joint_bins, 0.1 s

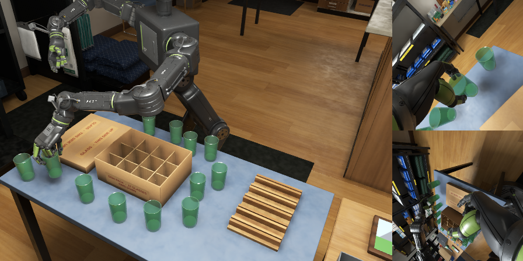R joints 112 74 -121 108 -36 44 -94, 470 -192 297, 3 100 0, 34 -1 -94, 42, tips 15 8 125, 15 86 125, 6 43 75, -10 40 66, -22 39 60. L joints 83 41 -95 88 48 -66 74, 625 225 137, 0 0 -100, -97 -26 0, 50, tips 15 -15 124, 24 -81 126, 6 -79 125, -10 -40 59, -21 -40 54. Torso joints 465. Base. Camera 693 1301 981, -43 -68 -60, -86 52 3

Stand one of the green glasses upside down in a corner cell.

127 127 128 128 128 127 128 112 128 128 128 128 128 128 128 128 128 128 128 128 128 128 128 134 130 134 130 138 120 124 93 128 128 128 128 128 128 128 128 128 128 127 127 128 127 126 128 128 128 128
